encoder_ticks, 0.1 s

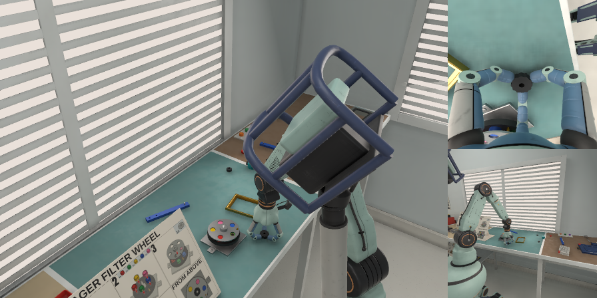R joints 15 12 129 5 30 -147, 329 -91 0, -1 0 -100, -61 80 1, 29, tips 0 -23 131, 19 11 132, -18 11 132. Torso joints 206. Base. Camera -260 769 1017, 57 -62 -53, -73 -68 1
2215,2184,3510,2110,2390,381,29,0,-23,131,19,11,132,-18,11,132,206,0,0,2048

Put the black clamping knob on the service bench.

2215,2183,3510,2110,2391,381,35,0,-27,131,23,13,132,-22,14,132,206,0,0,2048
